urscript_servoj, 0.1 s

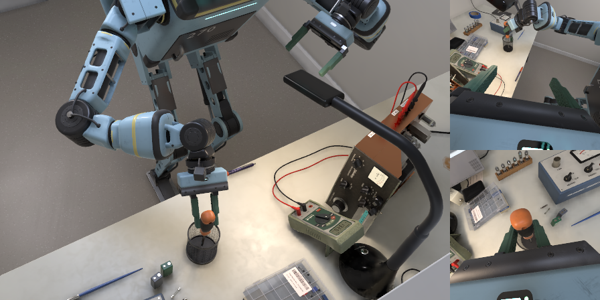R joints 85 49 -50 109 -150 87 -118, 631 -331 163, 68 -23 -70, -31 -95 1, 33. L joints 81 38 -22 132 -85 79 -5, 412 86 328, 16 -86 -49, -99 -17 -3, 110. Torso joints 364. Camera 1102 -701 1259, -46 38 -80, 52 85 10
servoj([1.4808, 0.8603, -0.8769, 1.9045, -2.6129, 1.5175, -2.0671]) # right
rq_move(179) # right
servoj([1.4129, 0.6705, -0.3829, 2.2955, -1.4895, 1.3735, -0.0897]) # left
rq_move(0) # left
set_torso([0.364])

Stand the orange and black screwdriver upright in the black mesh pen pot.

servoj([1.5283, 0.8237, -0.8705, 1.7969, -2.5189, 1.5360, -2.1374]) # right
rq_move(202) # right
servoj([1.4127, 0.6700, -0.3835, 2.2931, -1.4897, 1.3735, -0.0917]) # left
